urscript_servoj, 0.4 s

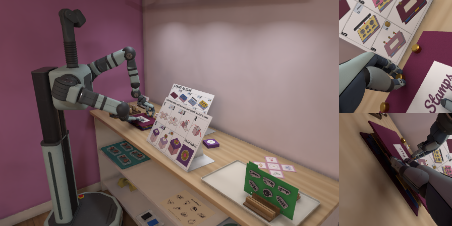R joints 67 -4 70 96 23 56 -72, 345 201 3, 14 14 -98, 66 72 20, 41, tips 57 74 73, 29 123 78, 5 132 82, -19 124 79. L joints 120 2 -17 119 -8 35 9, 466 317 49, 0 0 -100, -95 -30 0, 9, tips 11 -31 105, 18 -54 107, 3 -53 107, -8 -34 56. Torso joints 776. Base. Camera 557 -1409 690, 3 94 -34, 100 -3 0
servoj([1.1710, -0.0774, 1.2142, 1.6837, 0.3978, 0.9824, -1.2571]) # right
rq_move(125) # right
set_thumb([0.057, 0.074, 0.073]) # right
set_index([0.029, 0.123, 0.078]) # right
set_middle([0.005, 0.132, 0.082]) # right
set_ring([-0.019, 0.124, 0.079]) # right
servoj([2.0965, 0.0409, -0.2991, 2.0747, -0.1386, 0.6071, 0.1591]) # left
rq_move(225) # left
set_thumb([0.011, -0.031, 0.105]) # left
set_index([0.018, -0.054, 0.107]) # left
set_middle([0.003, -0.053, 0.107]) # left
set_ring([-0.008, -0.034, 0.056]) # left
set_torso([0.776])
set_base([0.000, 0.000, 0.0000])

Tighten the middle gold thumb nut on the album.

servoj([1.1570, -0.0774, 1.2329, 1.6680, 0.4401, 0.9680, -1.2503]) # right
rq_move(173) # right
set_thumb([0.057, 0.073, 0.073]) # right
set_index([0.029, 0.122, 0.080]) # right
set_middle([0.005, 0.122, 0.092]) # right
set_ring([-0.019, 0.124, 0.078]) # right
servoj([2.0474, 0.2175, -0.4895, 1.9521, -0.7283, 0.4178, -0.6863]) # left
rq_move(255) # left
set_thumb([0.010, -0.046, 0.100]) # left
set_index([0.017, -0.047, 0.106]) # left
set_middle([0.003, -0.047, 0.105]) # left
